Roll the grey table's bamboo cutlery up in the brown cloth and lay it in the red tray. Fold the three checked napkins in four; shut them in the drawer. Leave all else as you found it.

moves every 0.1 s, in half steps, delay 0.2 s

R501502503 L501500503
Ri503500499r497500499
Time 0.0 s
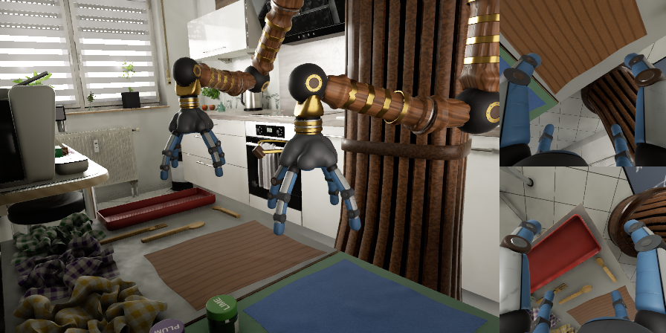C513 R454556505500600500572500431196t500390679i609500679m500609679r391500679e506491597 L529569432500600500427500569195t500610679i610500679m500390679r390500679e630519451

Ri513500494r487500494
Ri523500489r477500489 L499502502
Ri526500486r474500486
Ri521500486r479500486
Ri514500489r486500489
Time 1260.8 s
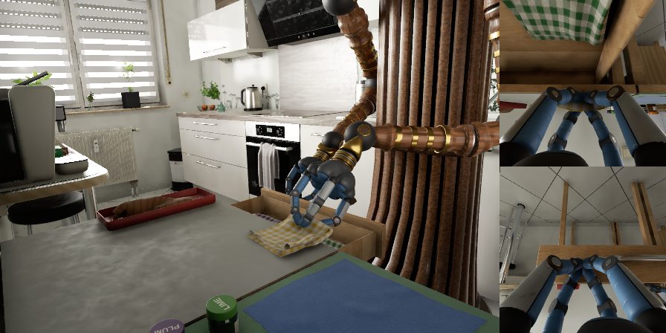C513 R534599548439564454506446416004t500488678i513500678m500511678r487500678e644502644 L527579443439566455579553471008t500515675i512502674m498488674r488500674e675533475

L503472505506500491500
L503470505506500491500
L503470505506500491500
L505472507506498489500
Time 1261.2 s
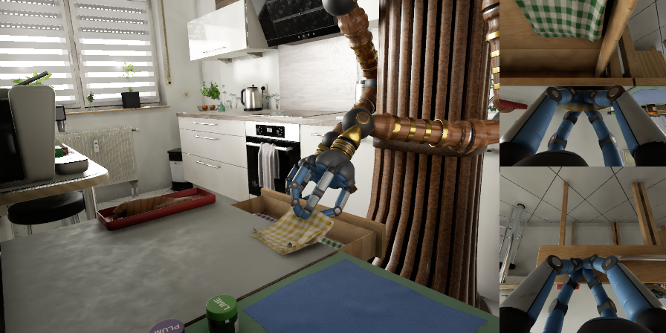C513 R534599548439564454506446416004t500488678i513500678m500511678r487500678e644502644 L528574443443571458582550473008t500515675i512502674m498488674r488500674e673533476

L505470507508498490500
L504466509509500488500
L506466509509500488500
L506468511509500488500
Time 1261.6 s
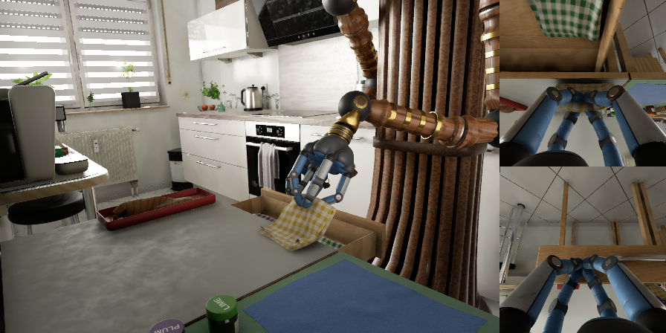C513 R534599548439564454506446416004t500488678i513500678m500511678r487500678e644502644 L529568444449578463586545476008t500515675i512502674m498488674r488500674e668534478

L506472511509500488500
L506478511506500489500
L504484511506500489500
L501490515506498491500
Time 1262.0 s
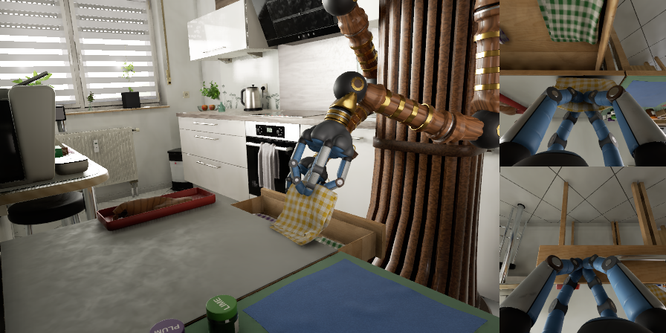C513 R534599548439564454506446416004t500488678i513500678m500511678r487500678e644502644 L531561446456584469590539479008t500515675i512502674m498488674r488500674e661535483

L500496518
L497498524501500496500
L492496527501500496500
L487496530503500497500
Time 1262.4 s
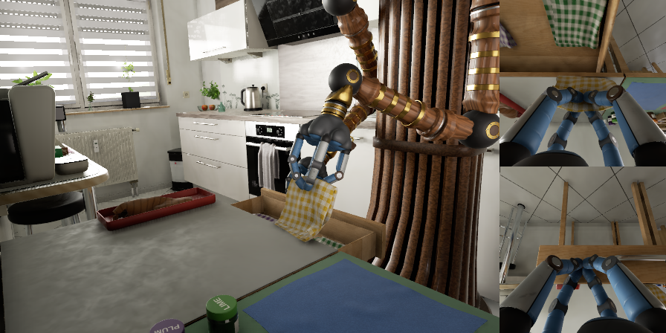C513 R534599548439564454506446416004t500488678i513500678m500511678r487500678e644502644 L531559449461587471592535481008t500515675i512502674m498488674r488500674e656535486

L487498532
L485498534501500496500
L482498535501500496500
L480498535503500497500
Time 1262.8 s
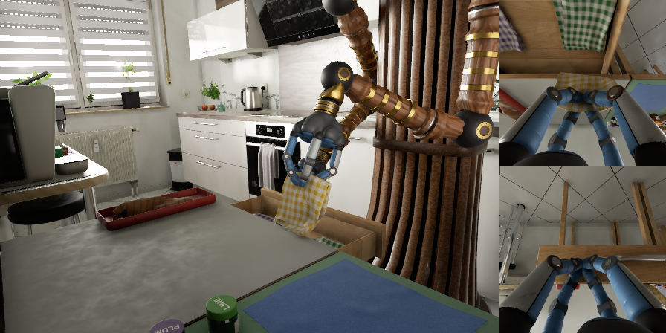C513 R534599548439564454506446416004t500488678i513500678m500511678r487500678e644502644 L529558456463589473593533481008t500515675i512502674m498488674r488500674e651535488

L483500533
L481500531502500498500
L482500529
L482502527500500498500
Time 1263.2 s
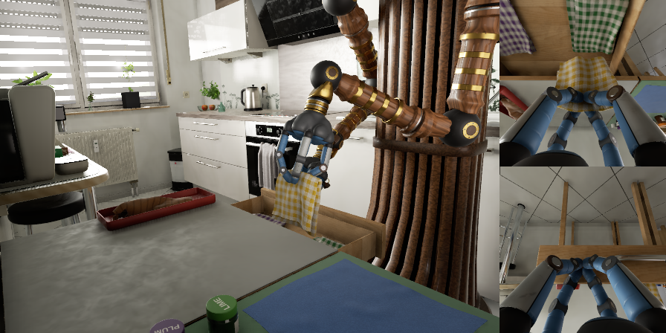C513 R534599548439564454506446416004t500488678i513500678m500511678r487500678e644502644 L524558463465590474593531481008t500515675i512502674m498488674r488500674e646534492

L480502526
L480504526
L480504526e473494523
L480506524500500500500
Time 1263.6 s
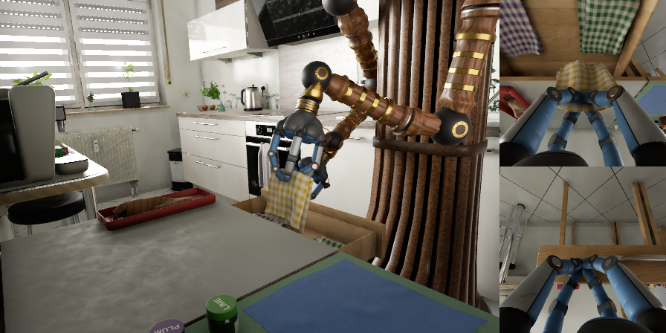C513 R534599548439564454506446416004t500488678i513500678m500511678r487500678e644502643 L520558468466591475594530482008t500515675i512502674m498488674r488500674e641534495

L480508528
L480508524500500500500
L480508524
L481510523502500500500
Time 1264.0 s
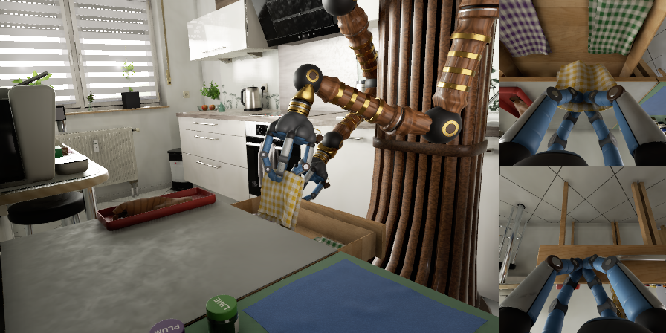C513 R534599548439564454506446416004t500488678i513500678m500511678r487500678e644502643 L515560474467591475594530482008t500515675i512502674m498488674r488500674e637533499

L483512523
L484512519500500498500
L486512517
L486514516
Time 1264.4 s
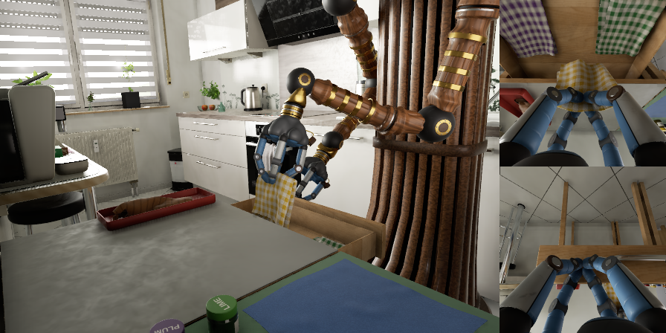C513 R534599548439564454506446416004t500488678i513500678m500511678r487500678e644502643 L511562478467591476594529482008t500515675i512502674m498488674r488500674e634532502

L485520511
L486522507
L489522504
L491518502
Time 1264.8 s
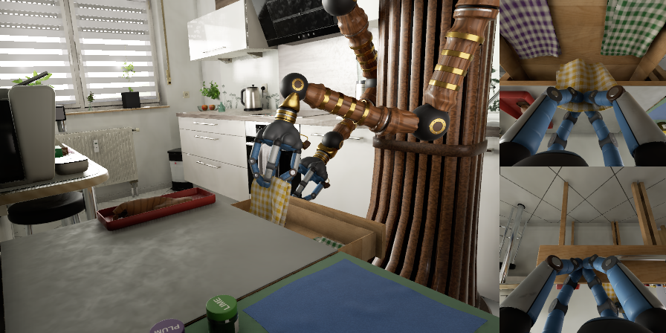C513 R534599548439564454506446416004t500488678i513500678m500511678r487500678e644502643 L507566480468591476594529482008t500515675i512502674m498488674r488500674e631531504

L493516503
hold
hold
hold
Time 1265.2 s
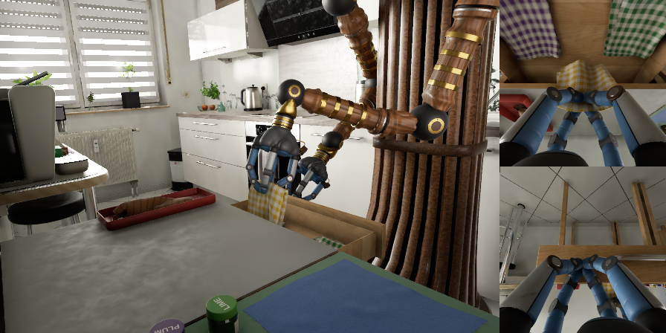C513 R534599548439564454506446416004t500488678i513500678m500511678r487500678e644502643 L505569480468591476594529482008t500515675i512502674m498488674r488500674e630530504

hold
hold
hold
L500502502
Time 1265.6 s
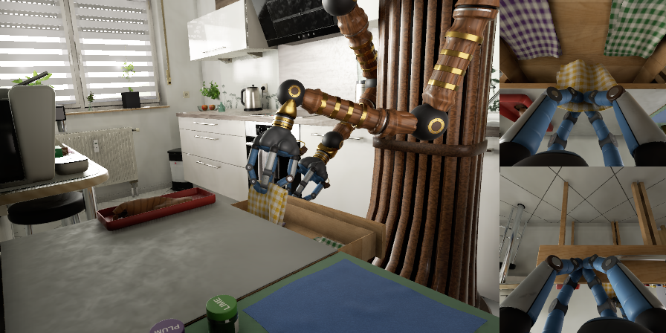C513 R534599548439564454506446416004t500488678i513500678m500511678r487500678e644502643 L505569480467591476594529482008t500515675i512502674m498488674r488500674e630531504

L498504502
L496506501
L494510499
L492514498498500502500
L490516498
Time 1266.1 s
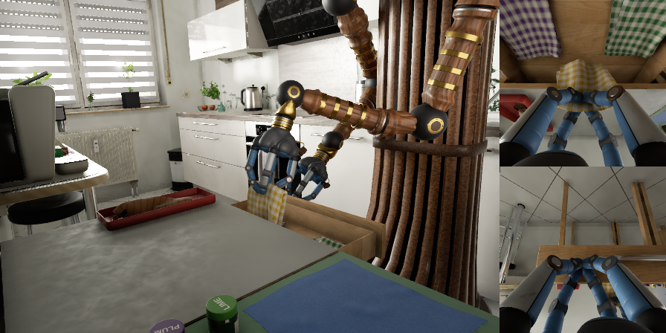C513 R534599548439564454506446416004t500488678i513500678m500511678r487500678e644502643 L505570480467591476594529482008t500515675i512502674m498488674r488500674e629530504

L492518500500502502500
L496520501500502502500
L498522500
L500522502
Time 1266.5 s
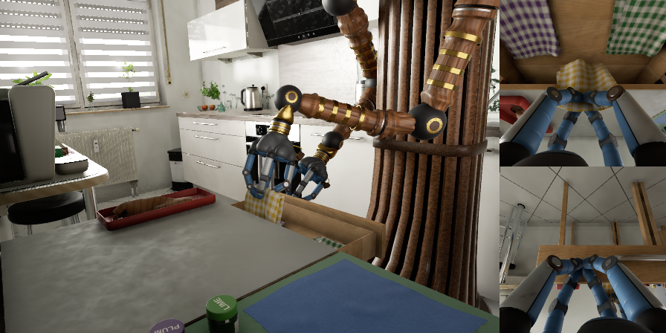C513 R534599548439564454506446416004t500488678i513500678m500511678r487500678e644502643 L503573479467591475594529482008t500515675i512502674m498488674r488500674e629530504

L503520505
L509516508500500500500
L514512511500500498500
L516510514
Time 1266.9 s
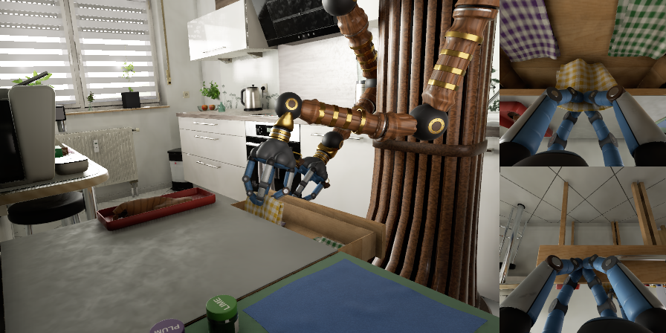C513 R534599548439564454506446416004t500488678i513500678m500511678r487500678e644502643 L502578479466591475594530481008t500515675i512502674m498488674r488500674e630531504

L517512516500500498500
L517514514503500497500
L516514514503500497500
L514512513503500497500
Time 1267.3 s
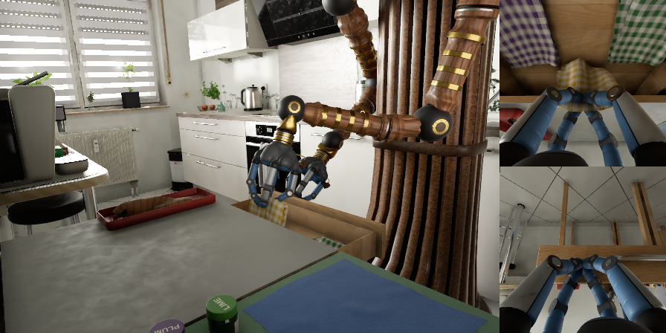C513 R534599548439564454506446416004t500488678i513500678m500511678r487500678e644502643 L506580482467591476594529481008t500515675i512502674m498488674r488500674e633531503

L514512513
L514514511503500497500
L514516511
L514514511501500496500
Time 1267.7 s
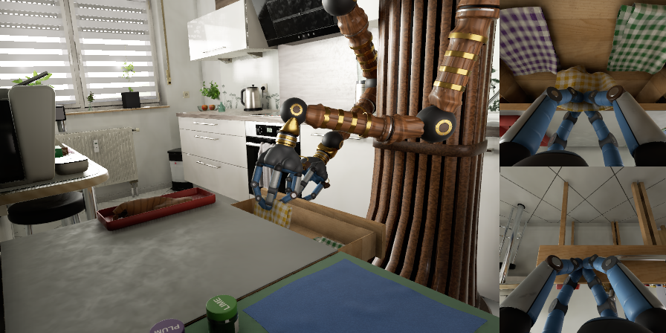C513 R534599548439564454506446416004t500488678i513500678m500511678r487500678e644502643 L509583484469592478595527482008t500515675i512502674m498488674r488500674e635532502

L514514511503500497500
L514514513503500497500
L514516513503500497500
L512516511503500497500
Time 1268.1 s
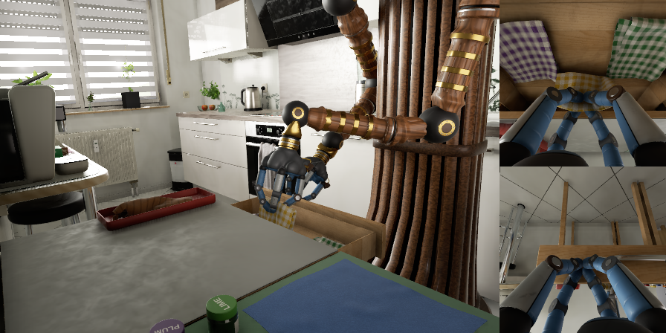C513 R534599548439564454506446416004t500488678i513500678m500511678r487500678e644502643 L512586486472594479595525482008t500515675i512502674m498488674r488500674e636532501

L512516511503500495500
L512516511
L512516511503500497500
L512518511503500497500
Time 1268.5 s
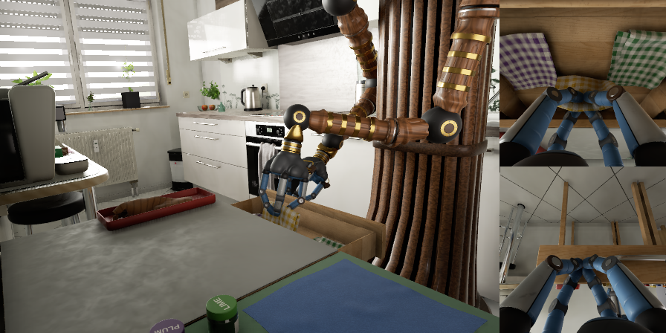C513 R534599548439564454506446416004t500488678i513500678m500511678r487500678e644502643 L515590488475595481596522483008t500515675i512502674m498488674r488500674e637533500

L510518510503500497500
L512518511503500497500
L512516511503500495500
L512516511
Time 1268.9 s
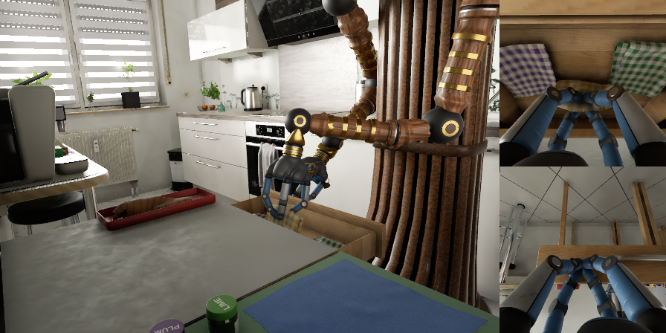C513 R534599548439564454506446416004t500488678i513500678m500511678r487500678e644502643 L518594491477596484597520484008t500515675i512502674m498488674r488500674e638533499

L510516510503500497500
L512518511503500495500
L510516510503500495500
L510516510503500497500
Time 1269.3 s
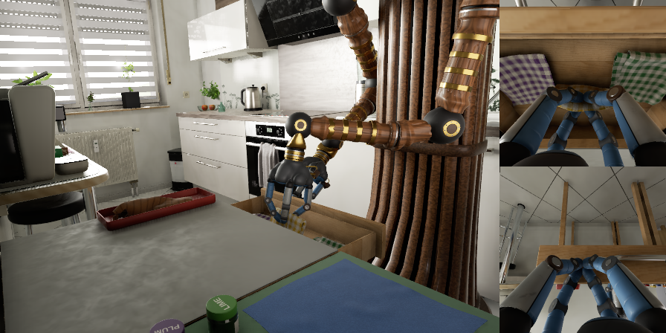C513 R534599548439564454506446416004t500488678i513500678m500511678r487500678e644502643 L520597492480597485597518484008t500515675i512502674m498488674r488500674e639533499

L512518511503500497500
L512518509503500497500
L510518508503500495500
L512518511503500495500
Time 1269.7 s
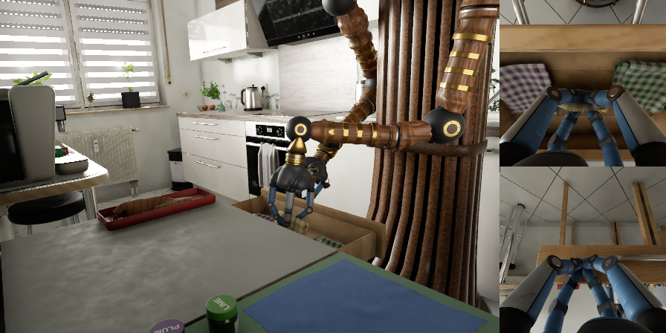C513 R534599548439564454506446416004t500488678i513500678m500511678r487500678e644502643 L523601494483598488598515484008t500515675i512502674m498488674r488500674e639533499

L512516511505500495500
L510516510506500493500
L510516508506500491500
L510514510506500491500
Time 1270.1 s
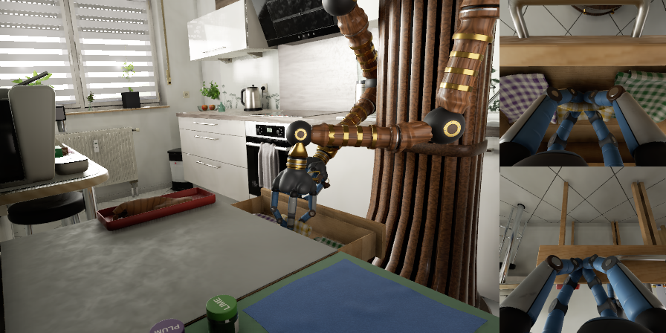C513 R534599548439564454506446416004t500488678i513500678m500511678r487500678e644502643 L525604496487599491598511485008t500515675i512502674m498488674r488500674e639533499

L510510510506500493500
L509508506504500493500e485496513
L507506504503500495500
hold
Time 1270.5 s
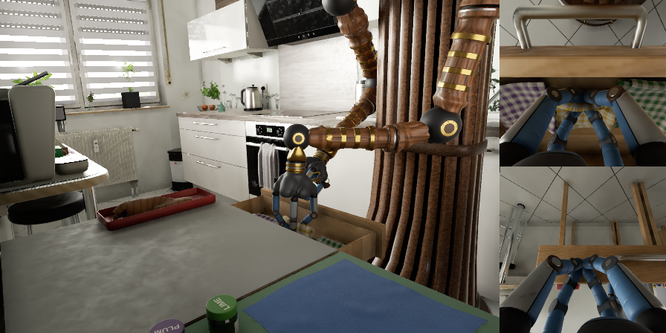C513 R534599548439564454506446416004t500488678i513500678m500511678r487500678e644502643 L527607498493600495599506485008t500515675i512502674m498488674r488500674e637533500

hold
hold
L501500504
Lt500495498r508500496
L502498502t500498499i495498498m502505498r504500498
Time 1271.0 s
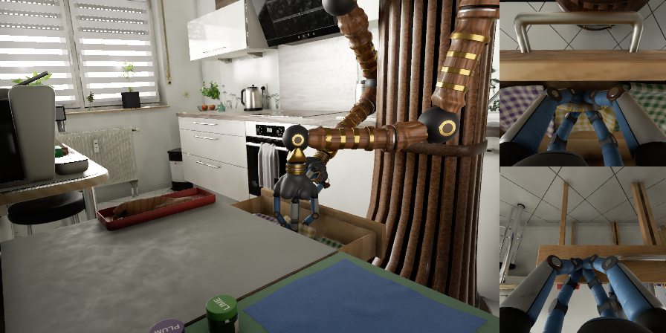C513 R534599548439564454506446416004t500488678i513500678m500511678r487500678e644502644 L528608498496600497599504485008t500515675i512502674m498488674r488500674e636532501

Lt500504502i505498502m502495502r495501502
Lt500509503i512498504m501488504r488501504
L502500502t500508503m501489504r488500504
L501498504t500509502i512499503m500488503r488500503
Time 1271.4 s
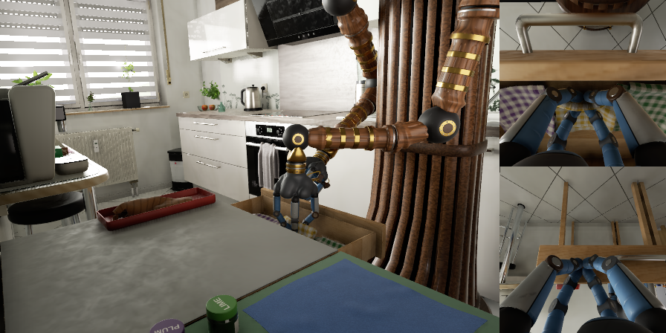C513 R534599548439564454506446416004t500488678i513500678m500511678r487500678e644502644 L528607499495600497599504485012t500518676i515501676m499485676r486500675e636533501

L501498504t500503501i505500501m500495501r495500501
Lt500505500i506500500m500494500r494500500
L502500502t500502500i502500500m500498500r498500500
L502498502t500506500i506500500m500494500r494500500
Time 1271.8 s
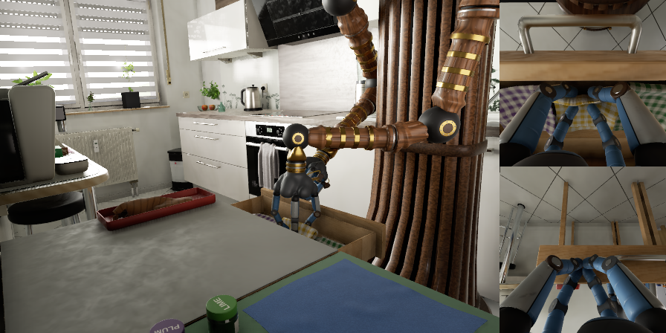C513 R534599548439564454506446416004t500488678i513500678m500511678r487500678e644502644 L529607499495600497599504485033t500527679i527500679m500473679r474500679e637533501

Lt500502500i503500500m500497500r497500500
L502500502t500506500i506500500m500494500r493500500
L502500502
hold
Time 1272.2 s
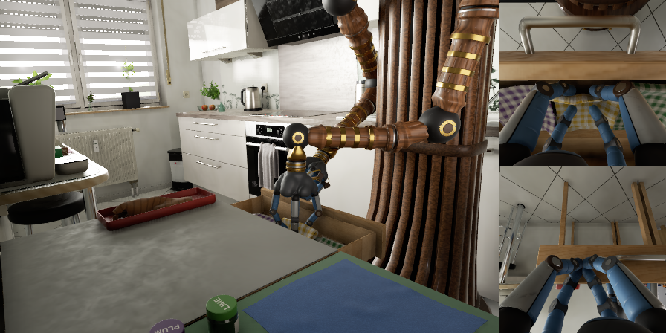C513 R534599548439564454506446416004t500488678i513500678m500511678r487500678e644502644 L529606499496600497599504485044t500532679i532500679m500468679r468500678e637533501

L500500502
hold
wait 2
L502496502
L502492502
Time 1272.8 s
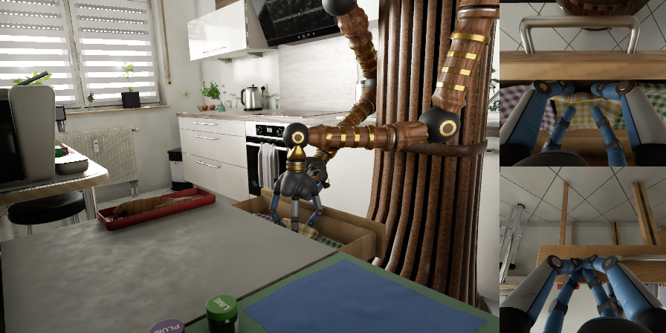C513 R534599548439564454506446416004t500488678i513500678m500511678r487500678e644502644 L529606499496600497599504485051t500536679i535500679m500465679r464500679e637533501

L502488502
L502484502
L503478503498500502500
L503476503
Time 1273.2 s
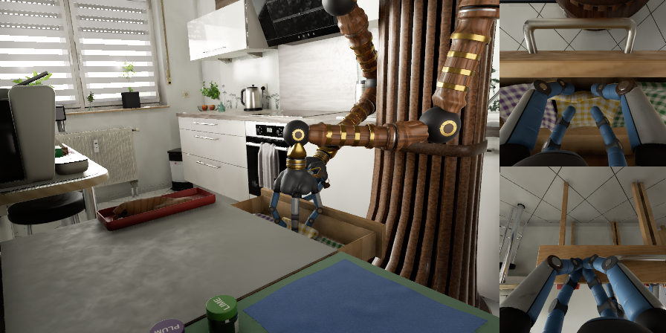C513 R534599548439564454506446416004t500488678i513500678m500511678r487500678e644502644 L529604499495600497599504485051t500536679i535500679m500465679r464500679e637533501

L503476503
L503476503
L502476502498500502500
L502476502
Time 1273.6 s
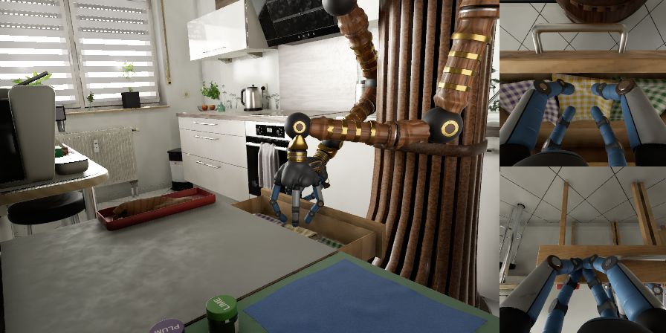C513 R534599548439564454506446416004t500488678i513500678m500511678r487500678e644502644 L529598499495600496599505485051t500536679i535500679m500465679r464500679e638533500

L503476505
L501476504
L501476504
L503476503
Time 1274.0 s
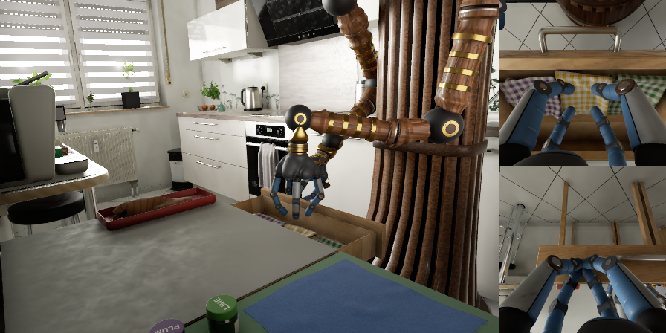C513 R534599548439564454506446416004t500488678i513500678m500511678r487500678e644502644 L530592499494600495599506485051t500536679i535500679m500465679r464500679e638533500

L503474503
L502476502
L502476502
L503476503500500498500
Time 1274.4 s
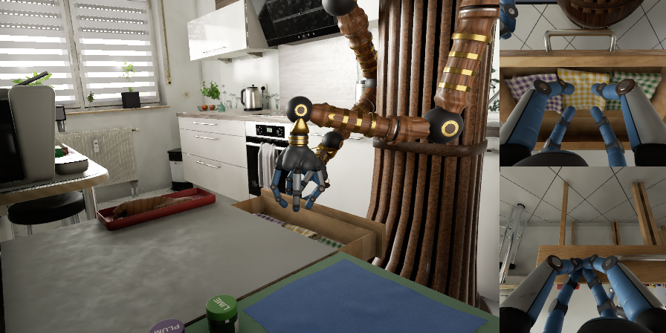C513 R534599548439564454506446416004t500488678i513500678m500511678r487500678e644502644 L530586500494600495599506485051t500536679i535500679m500465679r464500679e638533500

L503476503
L503476503500500498500
L503476503
L503476503502500498500
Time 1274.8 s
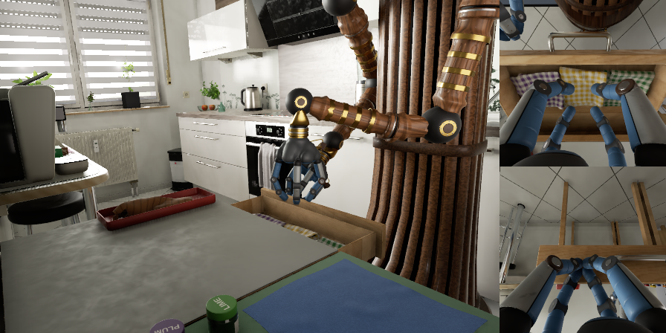C513 R534599548439564454506446416004t500488678i513500678m500511678r487500678e644502644 L531580500495600496599505485051t500536679i535500679m500465679r464500679e637533501

L503478503
L504482501
L502486502
L502492502
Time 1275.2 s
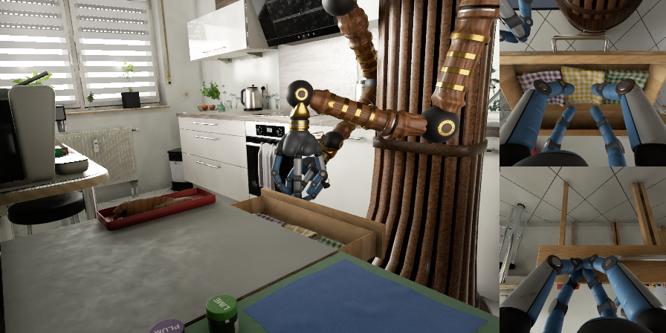C513 R534599548439564454506446416004t500488678i513500678m500511678r487500678e644502644 L532575500495600497599504485051t500536679i535500679m500465679r464500679e636532501

L502496502
L502500502
L500502502500500498500
hold
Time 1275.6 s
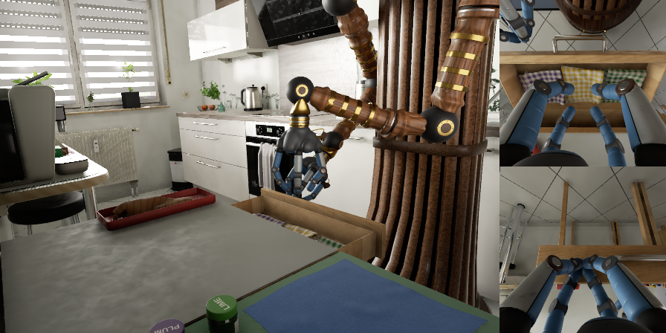C513 R534599548439564454506446416004t500488678i513500678m500511678r487500678e644502644 L532573500495600497599504485051t500536679i535500679m500465679r464500679e636532502

hold
hold
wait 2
Le494500491
hold
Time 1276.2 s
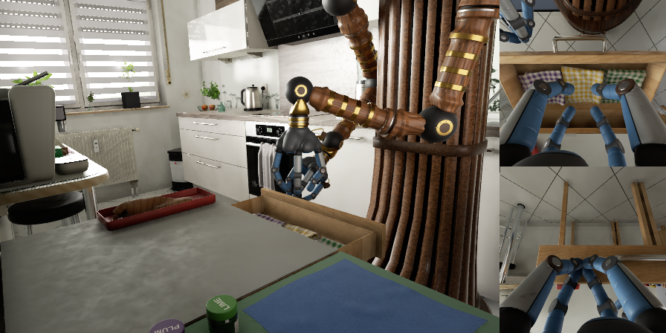C513 R534599548439564454506446416004t500488678i513500678m500511678r487500678e644502644 L532573500496600497599504485051t500536679i535500679m500465679r464500679e635532502

Le495498487
hold
Le493500486
hold
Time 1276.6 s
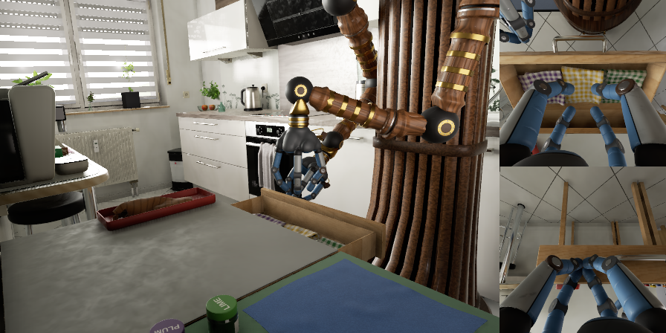C513 R534599548439564454506446416004t500488678i513500678m500511678r487500678e644502643 L532573500496600497599504485051t500536679i535500679m500465679r464500679e635532500

Le494500489
hold
Le495500487
hold
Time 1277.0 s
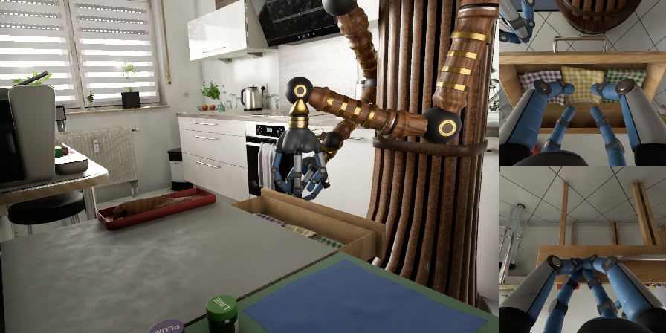C513 R534599548439564454506446416004t500488678i513500678m500511678r487500678e644502644 L532573500496600497599504485051t500536679i535500679m500465679r464500679e635532497

Le495498487
hold
Le494500489
hold
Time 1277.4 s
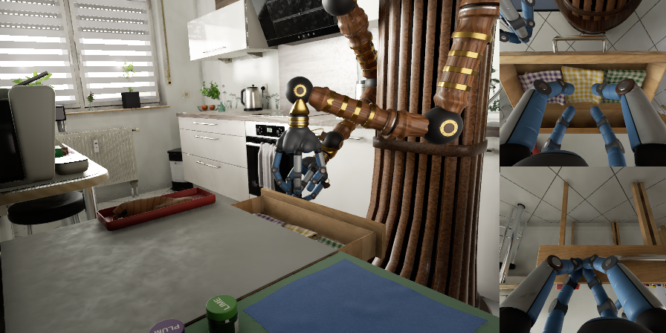C513 R534599548439564454506446416004t500488678i513500678m500511678r487500678e644502644 L532573500496600497599504485051t500536679i535500679m500465679r464500679e635532495

Le493498486
hold
Le493498486
hold
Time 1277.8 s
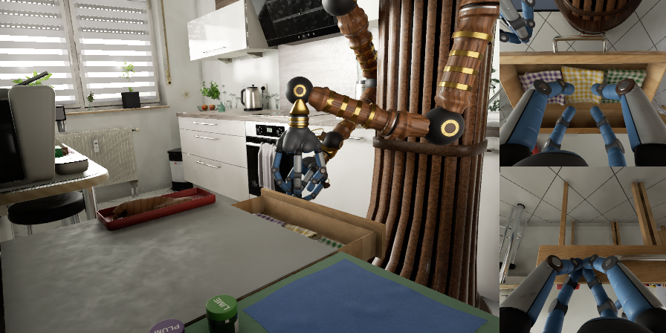C513 R534599548439564454506446416004t500488678i513500678m500511678r487500678e644502644 L532573500496600497599504485051t500536679i535500679m500465679r464500679e635532493

Le493500486
L501500504
Le493498484
hold
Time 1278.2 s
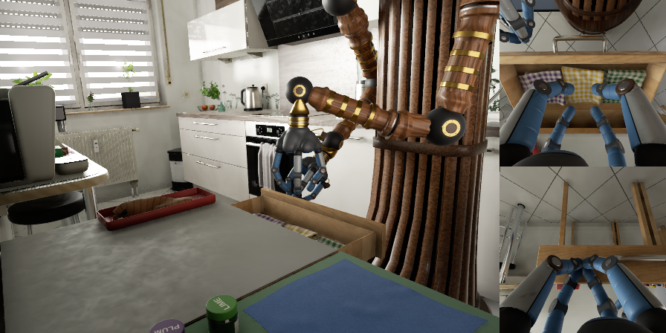C513 R534599548439564454506446416004t500488678i513500678m500511678r487500678e644502643 L532573500496600497599504485051t500536679i535500679m500465679r464500679e634532491

Le493498484
hold
Le492498482
hold
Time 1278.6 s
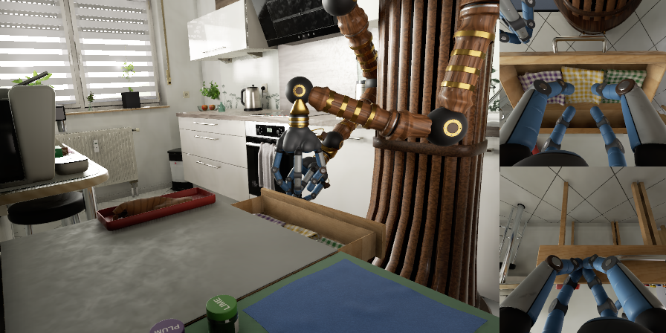C513 R534599548439564454506446416004t500488678i513500678m500511678r487500678e644502644 L532573500496600497599504485051t500536679i535500679m500465679r464500679e634532488

Le492496480
hold
Le492496480
Le493498476
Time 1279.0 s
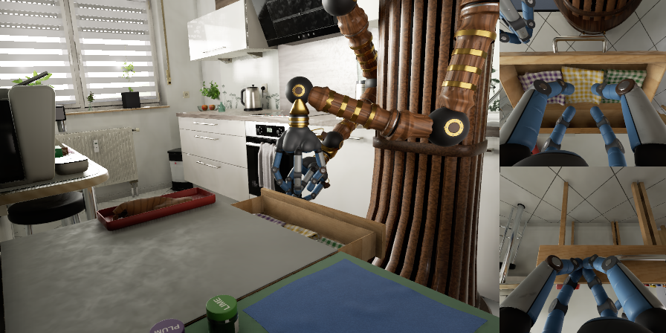C513 R534599548439564454506446416004t500488678i513500678m500511678r487500678e644502644 L532573500496600497599504485051t500536679i535500679m500465679r464500679e634532486

Le493496476
Le492496478
Le491496476
Le491496474
